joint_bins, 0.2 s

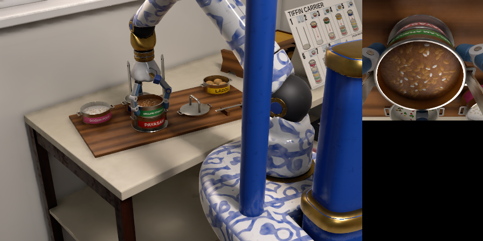R joints -33 37 -18 94 14 52 -54, 528 171 918, 0 0 -100, 45 89 0, 90, tips 0 -56 147, 45 25 147, -45 25 147. Torso joints 533. Camera -723 571 1531, 82 -34 -46, -39 -92 -3

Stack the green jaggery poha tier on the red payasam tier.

128 129 128 128 128 128 128 172 128 115 129 146 138 130 110 138 130 128
